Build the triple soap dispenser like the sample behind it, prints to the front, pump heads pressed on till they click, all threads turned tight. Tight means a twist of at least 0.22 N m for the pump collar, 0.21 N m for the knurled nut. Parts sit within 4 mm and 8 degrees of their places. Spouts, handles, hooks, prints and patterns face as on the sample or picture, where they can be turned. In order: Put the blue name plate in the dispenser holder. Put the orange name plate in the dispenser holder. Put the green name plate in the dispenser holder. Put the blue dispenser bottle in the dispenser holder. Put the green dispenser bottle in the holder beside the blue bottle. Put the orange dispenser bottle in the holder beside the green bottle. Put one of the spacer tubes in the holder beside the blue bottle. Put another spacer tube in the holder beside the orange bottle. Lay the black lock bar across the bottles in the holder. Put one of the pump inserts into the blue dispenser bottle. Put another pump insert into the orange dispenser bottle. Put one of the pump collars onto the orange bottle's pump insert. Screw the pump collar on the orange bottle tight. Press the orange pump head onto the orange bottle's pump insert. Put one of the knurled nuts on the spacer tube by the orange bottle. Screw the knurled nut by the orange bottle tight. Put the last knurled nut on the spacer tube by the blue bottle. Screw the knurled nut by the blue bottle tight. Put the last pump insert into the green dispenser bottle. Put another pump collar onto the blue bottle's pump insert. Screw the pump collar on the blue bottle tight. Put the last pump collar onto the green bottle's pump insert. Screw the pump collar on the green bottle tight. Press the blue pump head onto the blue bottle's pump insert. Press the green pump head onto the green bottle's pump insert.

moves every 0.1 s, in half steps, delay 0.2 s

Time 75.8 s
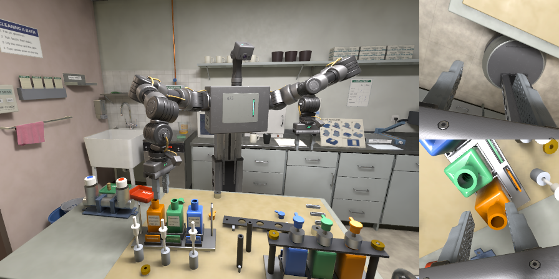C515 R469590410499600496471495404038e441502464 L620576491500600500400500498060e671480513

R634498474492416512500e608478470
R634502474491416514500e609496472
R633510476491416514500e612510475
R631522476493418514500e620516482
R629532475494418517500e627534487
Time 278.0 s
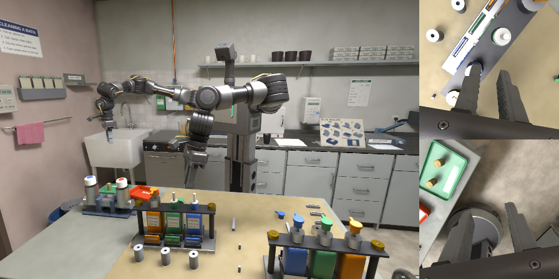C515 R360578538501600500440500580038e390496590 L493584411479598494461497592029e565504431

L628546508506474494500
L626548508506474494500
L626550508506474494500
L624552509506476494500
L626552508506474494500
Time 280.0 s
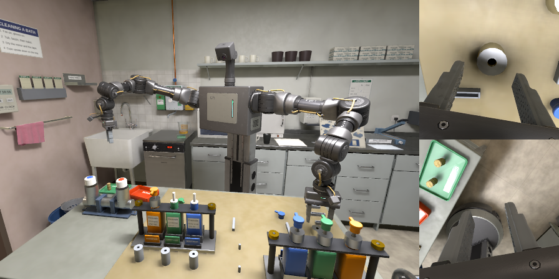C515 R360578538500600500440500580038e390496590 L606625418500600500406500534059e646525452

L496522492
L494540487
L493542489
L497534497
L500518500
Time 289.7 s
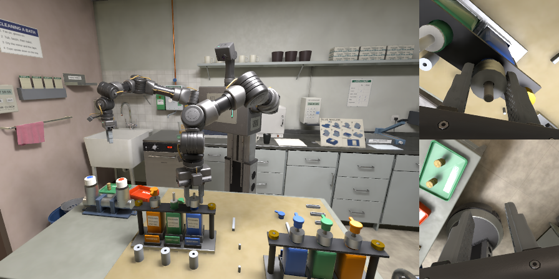C515 R360578538501600500440500580038e390497590 L491599409500600500593500536037e541503439

hold
hold
L503498499500500500500
L502500501500492500500
L500500500500456500500
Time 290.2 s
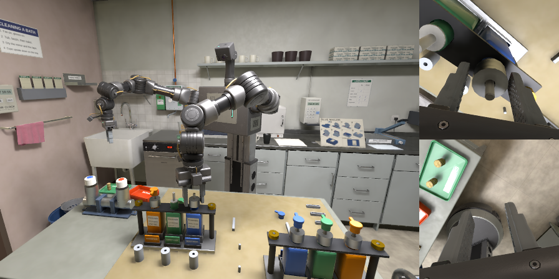C515 R360578538500600500440500580038e390497590 L491598408500600500593500536047e540503439

L500500500500418500500
L500500500500398500500
L500500500500396500500
L502500501500396500500
L502500501500396500500
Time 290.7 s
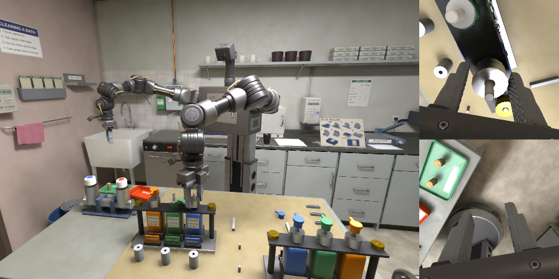C515 R360578538501600500440500580038e390497590 L491598408500600500547500589047e542508438

L500500500500394500500
L500500500500396500500e501512498
L500500500500396500500e500500500
L499500502500396500500
L499500502500396500500e500500500
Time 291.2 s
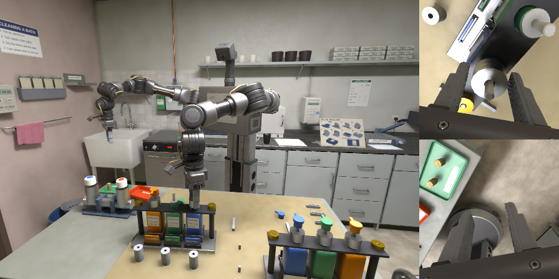C515 R360578538500600500440500580038e390496590 L491598408500600500452500587047e542511437

L502500501500396500500e499490502
L500498500500396500500
L500498500500396500500e500500500
L500500500500396500500e497496501
L500500500500396500500
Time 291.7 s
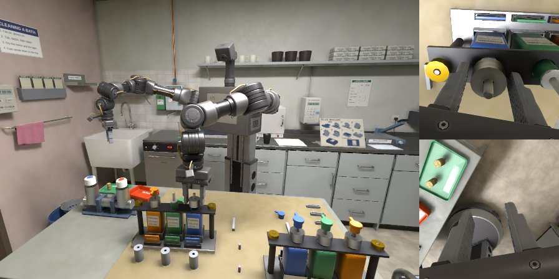C515 R360578538500600500440500580038e390497590 L491598408500600500400500508047e543511437

L500500500500394500500e500502500
L502500501500394500500
L501500503500396500500e497498501
L502500501500396500500e495496502
L500498500500396500500e497498501
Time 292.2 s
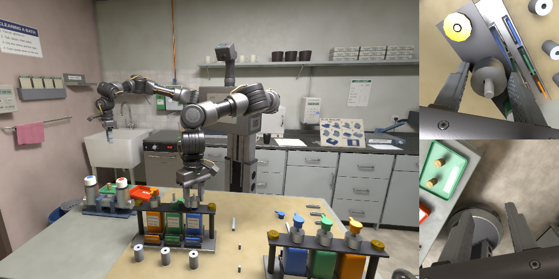C515 R360578538501600500440500580038e390497590 L491599408500600500439500421047e543512437

L500500500500394500500e497500501
L500500500500396500500e497500501
L500498500500396500500e500500500
L502500501500394500500e500500500
L502500501500394500500e500500500
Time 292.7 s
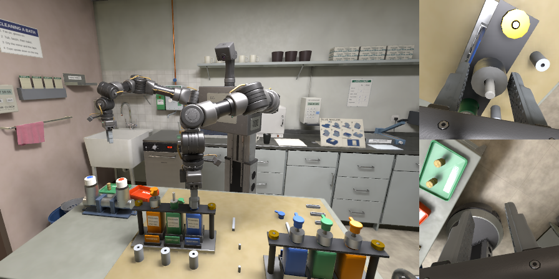C515 R360578538501600500440500580038e390496590 L491598408500600500533500405047e542511437

L500500500500396500500
L500500500500402500500e501514498
L501502498500424500500
L501500498500452500500
L502500501500476500500
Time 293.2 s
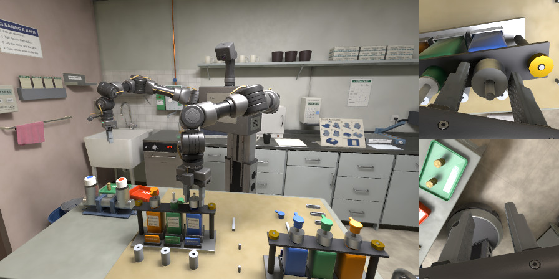C515 R360578538500600500440500580038e390496590 L491598408500600500594500467047e542514437

hold
hold
L500500500500502500482
hold
hold
hold
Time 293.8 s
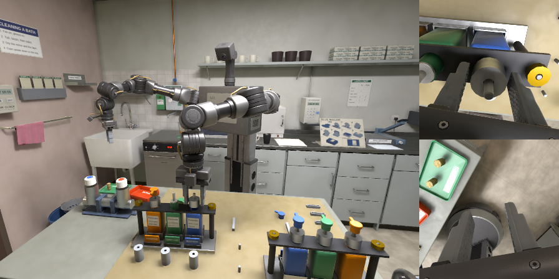C515 R360578538500600500440500580038e390496590 L491599408500600500597500477047e542514437

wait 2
L500500500500502500500
L500502500500514500500
L500504500500534500500
L500504500500566500500
L500504500500594500500e504476501
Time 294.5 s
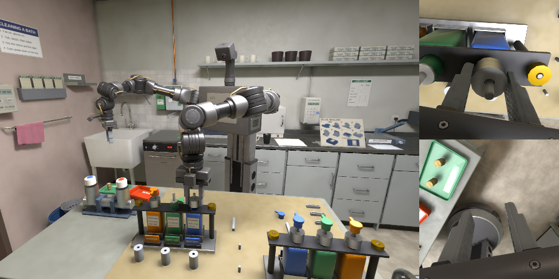C515 R360578538500600500440500580038e390496590 L491599408501600500595499470037e542514437

L500504500502608501500
L502502501502610501500
L502502501500608500500
L502502501500608500500
L503502499500608500500e497496501
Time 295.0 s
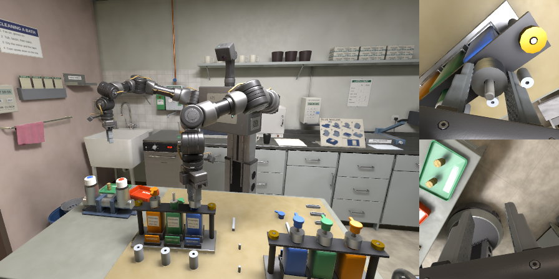C515 R360578538500600500440500580038e390497590 L491599408500600500535500406037e542508438

L503502499501608498500
L503502499501606498500e497500501
L503502499501608498500e498508499
L503502499501608498500e498508499
L503502499500608500500
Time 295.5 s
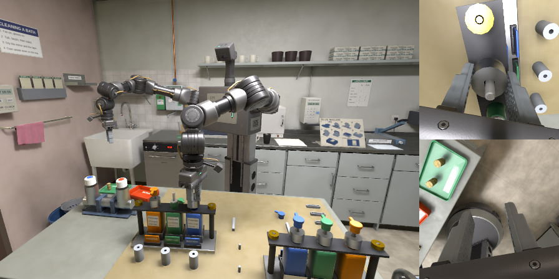C515 R360578538501600500440500580038e390497590 L491599408500600500439500421037e542507438

L503502499498608499500e497498501
L501502498498608499500e497502501
L501502498499608497500e497504501
L501500498499608497500e497502501
L501500498498608499500
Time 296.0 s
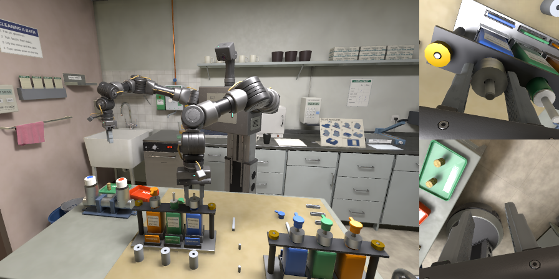C515 R360578538501600500440500580038e390497590 L491599408500600500401499511037e542508438

L503500499498608499500e500498500
L501500498498608499500
L501500498500608500500e497498501
L501500498500608500500e500502500
L500500500498608499500e500502500
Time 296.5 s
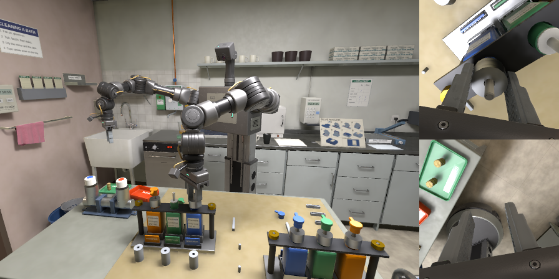C515 R361578538500600500440500580038e390496590 L491599408500600501458500591037e541507438

L500500500498610499500e503502499
L501500498500608500500
L501500498500608500500e500500500
L500498500500608500500
L498498499500608500500
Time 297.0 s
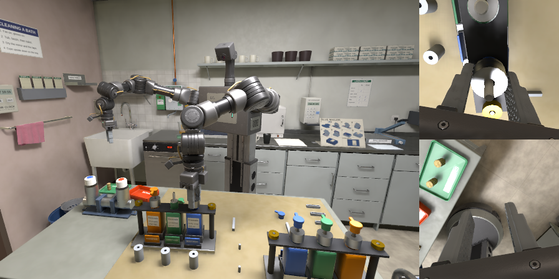C515 R360578538500600500440500580038e390496590 L492599408500600501555499583037e541507438

L500498500499600502500
L500500500497562501500
hold
L500498500500504500500
hold
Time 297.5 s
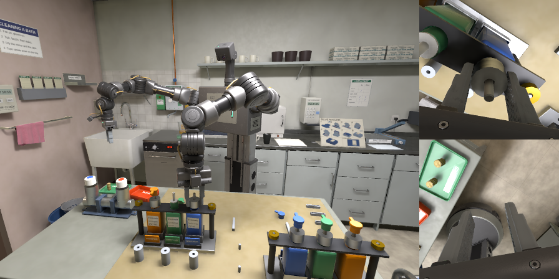C515 R361578538500600500440500580038e390497590 L491599408500600500598500520037e540504439

hold
L500500500500500500510
L500500500500500500509
hold
hold
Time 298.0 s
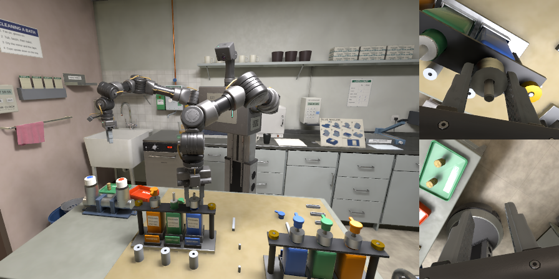C515 R360578538500600500440500580038e390496590 L491599408501600500598499519046e540504440

L500500500500492500500
L500500500500454500500
L500500500499414502500
L502500501499396502500
L503500499500392500500
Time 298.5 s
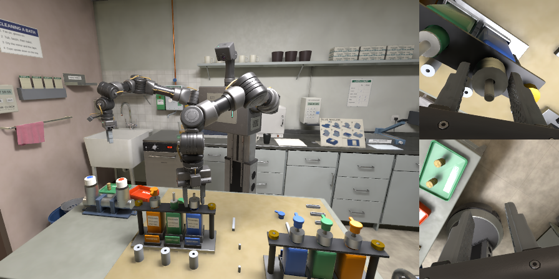C515 R360578538501600500440500580038e390497590 L491599408500600500591500541046e541506439

L501500498500392500500
L500500500500392500500
L499498502500392500500
L499500502500392500500e498512499
L500500500500392500500e497500501
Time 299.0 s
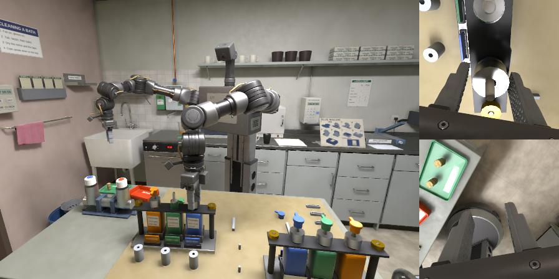C515 R360578538501600500440500580038e390497590 L491599408500600500513500599046e543512437

L502500501500392500500e497498501
L502500501500392500500e497500501
L500500500500392500500e497500501
L500500500500392500500e497502501
L500498500500392500500e500502500
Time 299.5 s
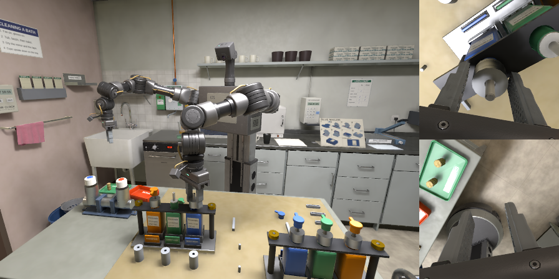C515 R360578538500600500440500580038e390496590 L492599408500600500422500562046e542512437

L502500501500392500500e500502500
L500500500500392500500e500500500
L500500500500392500500e500500500
L499500502500392500500e497500501
L499500502500392500500e500500500
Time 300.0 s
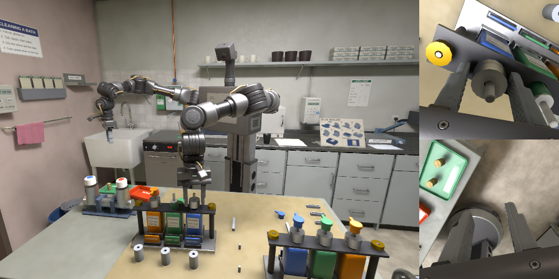C515 R361578538500600500440500580038e390496590 L491599408500600500406500466046e542512437

L500500500500392500500e500500500
L502500501500392500500e500500500
L502498501500394500500e500498500
L500500500500392500500e500500500
L500500500500390500500e497502501
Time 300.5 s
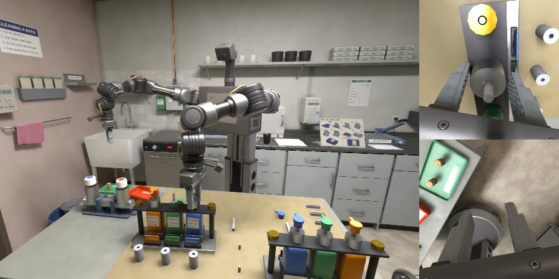C515 R360578538500600500440500580038e390496590 L491599408500600500480500402046e543512437

L500500500500392500500e500500500
L500500500500392500500e500500500
L502500501500392500500e500502500
L500498500500396500500
L500500500500422500500
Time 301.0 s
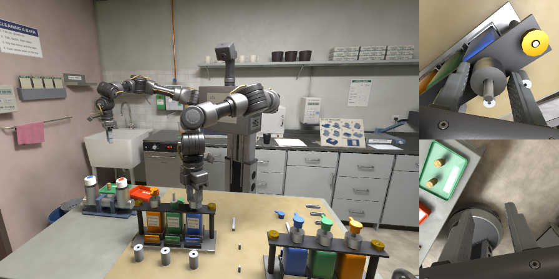C515 R360578538501600500440500580038e390496590 L491599408500600500573500432046e542512437

L502502501500452500500
L500502500500478500500
hold
L500500500500500500500
L500498500500500500483
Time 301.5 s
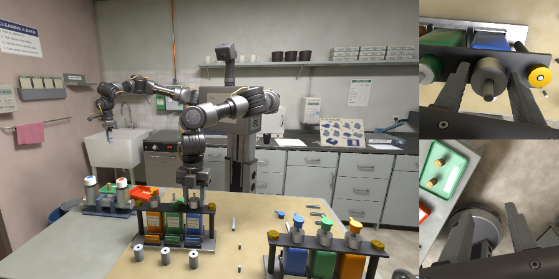C515 R360578538500600500440500580038e390496590 L491599408500600500597500477046e542515437

hold
hold
hold
L502500501500502500500
L502502501500516500500
L500504500500534500490
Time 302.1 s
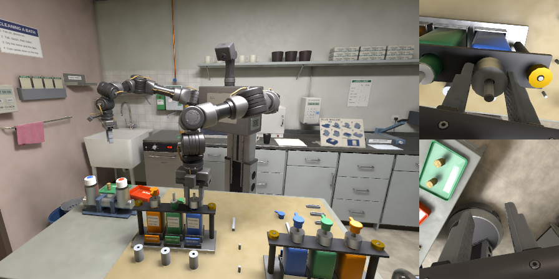C515 R360578538500600500440500580038e390496590 L491599408500600500597500478037e542515437

L500504500500566500500e499484502
L502504501500594500500
L502504501500606500500
L502502501500608500500
L503502499500608500500
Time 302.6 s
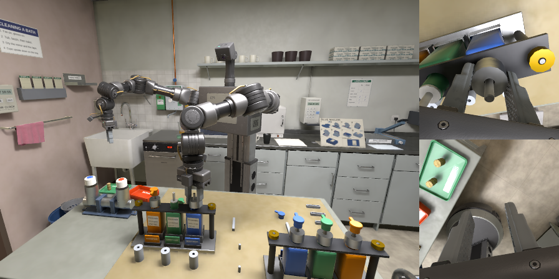C515 R360578538500600500440500580038e390497590 L491599408500600500570500428037e542511437

L503502499501608498500
L503502499501608498500e497492503
L502502501501608498500e497500501
L503502499500606500500e498504499
L503502499500608500500
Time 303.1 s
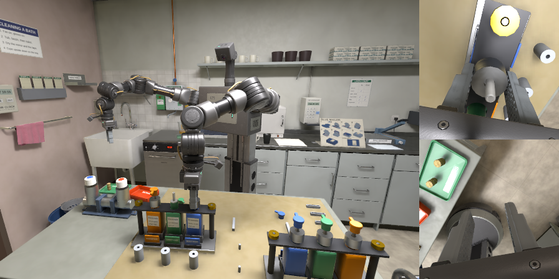C515 R360578538501600500440500580038e390497590 L491599408500600500475500403036e542508438

L503502499500608500500e497500501
L501502498499608497500e497506501
L501502498499608497500e497504501
L501502498498608499500e497498501
L503502499500608500500e500500500
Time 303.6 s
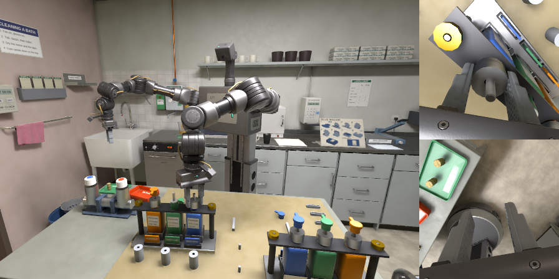C515 R360578538500600500440500580038e390497590 L491600408500600500404500471036e542508438

L503502499500608500500e498506499
L501500498498608499500
L501500498498608499500e495498502
L501500498498608499500e497502501
L501500498498608499500e497498501
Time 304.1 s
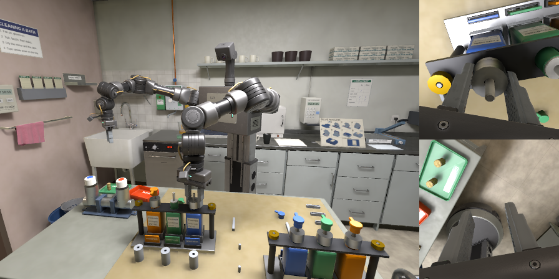C515 R361578538500600500440500580038e390497590 L491600408500600501425499566036e542508438

L501500498498608499500e497498501
L501500498498608499500e500502500
L501500498498608499500e500500500
L501500498500608500500e497498501
L500500500500608500500e499494502
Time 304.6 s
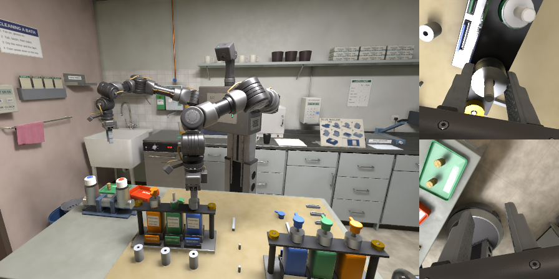C515 R360578538500600500440500580038e390496590 L491600408500600501517499599036e541508438

L500498500498608499500
L500498500498608499500
L500498500500602500500
L500500500500564500500
hold
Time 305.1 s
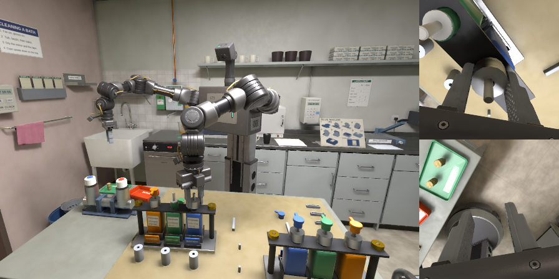C515 R360578538500600500440500580038e390497590 L491600408500600500593500537036e540504439

hold
L500500500500500500500
hold
L500498500500500500510
hold
hold
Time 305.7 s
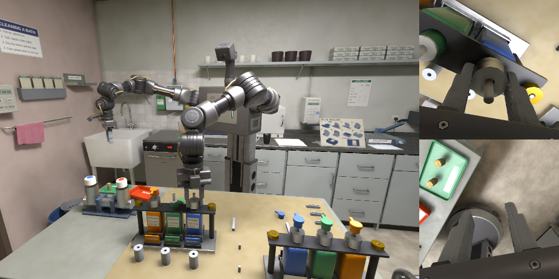C515 R360578538500600500440500580038e390497590 L491600408501600500598499520036e540503440

hold
L502500501500492500500
L500500500500454500500
L500502500500414500500
L500500500500396500500
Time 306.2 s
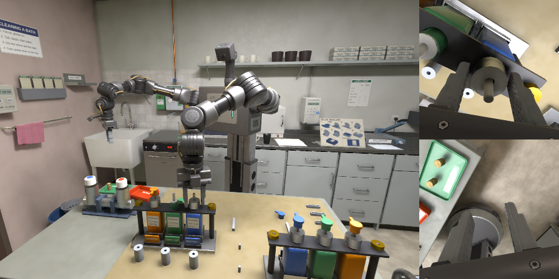C515 R360578538500600500440500580038e390497590 L491600408500600500594499534046e540504439

L502500501500392500500
L502500501498392499500
L500500500498392499500
L500500500500392500500
L500500500500392500500
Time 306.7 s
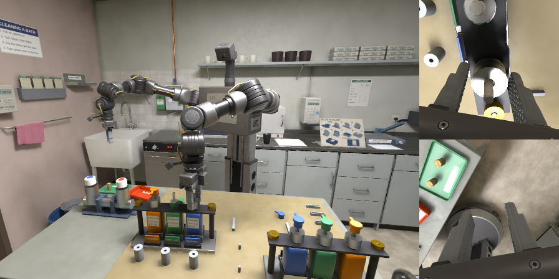C515 R361578538500600500440500580038e390497590 L491600408500600500521500598046e542510438

L501500498500392500500e503502499
L502500501500392500500
L499498502498392499500e500498500
L500500500498392499500e500496500
L500500500500392500500e500498500
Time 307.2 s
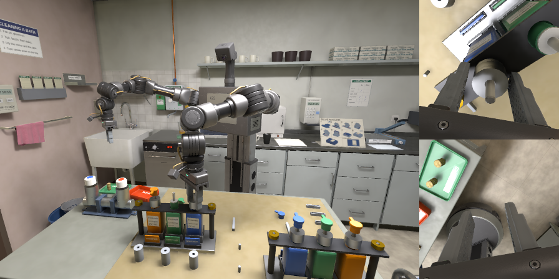C515 R360578538500600500440500580038e390497590 L491600408500600500427500569046e542513437

L502500501500396500500e500500500
L500500500500422500500
L500502500500452500500
L502502501500476500500
hold
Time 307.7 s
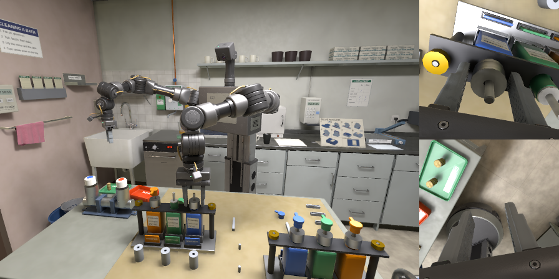C515 R360578538500600500440500580038e390497590 L491600408500600500400500496046e542513437

hold
L500500500500502500483
hold
hold
hold
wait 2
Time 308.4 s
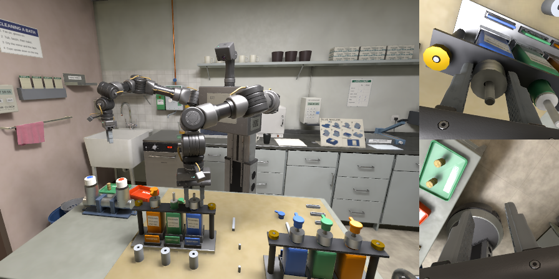C515 R360578538500600500440500580038e390497590 L491600408500600500400500493037e542514437

L500500500500502500500
L500500500500514500490
L500500500500534500500
L500500500500562500500
L500500500500584500500
L500500500500594500500
